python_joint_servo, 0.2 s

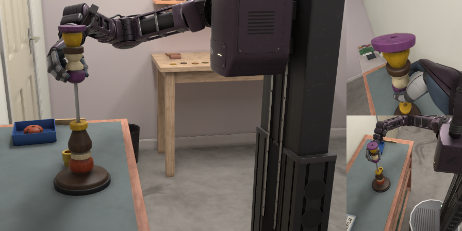R joints 67 40 -62 108 -93 52 -134, 474 29 1147, -34 63 -70, 88 48 1, 37, tips 13 12 104, 19 61 105, 6 62 105, -8 36 47, -18 35 43. Torso joints 770. Base. Camera 477 1033 1359, -22 -93 -30, -97 23 0
arm.servo_j([1.167, 0.701, -1.082, 1.886, -1.616, 0.904, -2.333])
arm.gripper.move(0.037)
arm.move_thumb(0.013, 0.012, 0.104)
arm.move_index(0.019, 0.061, 0.105)
arm.move_middle(0.006, 0.062, 0.105)
arm.move_ring(-0.008, 0.036, 0.047)
arm.move_little(-0.018, 0.035, 0.043)
torso.move(0.770)
base.move(0.000, 0.000, 0.000)

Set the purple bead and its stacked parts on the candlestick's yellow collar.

arm.servo_j([1.120, 0.703, -1.097, 1.882, -1.644, 0.869, -2.358])
arm.gripper.move(0.022)
arm.move_thumb(0.015, 0.030, 0.101)
arm.move_index(0.018, 0.052, 0.103)
arm.move_middle(0.006, 0.054, 0.103)
arm.move_ring(-0.009, 0.036, 0.047)
